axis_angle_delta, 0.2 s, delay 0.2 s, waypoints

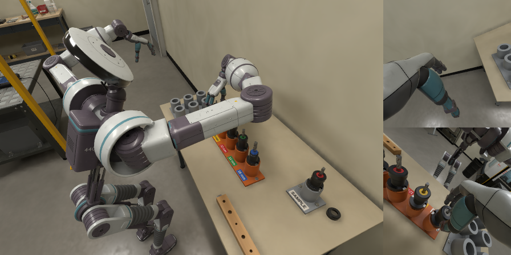R 671 -45 166, 1 3 -100, -99 16 0, 56, tips 21 20 153, 34 96 155, 9 96 154. L 603 587 330, 0 0 -100, -100 0 0, 119, tips 22 14 152, 30 -130 154, 6 -130 154. Camera -47 -740 916, 44 59 -68, 74 -66 -10

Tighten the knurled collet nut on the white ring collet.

right position: 0.0 0.1 0.0; rotation: -0.03 -0.01 1.00 48.9; gripper: 5.6; thumb: 0.0 0.0 0.0; index: 0.0 0.1 0.0; middle: 0.0 0.0 0.0
left position: -0.1 0.0 0.0; rotation: -0.70 -0.71 -0.04 0.1
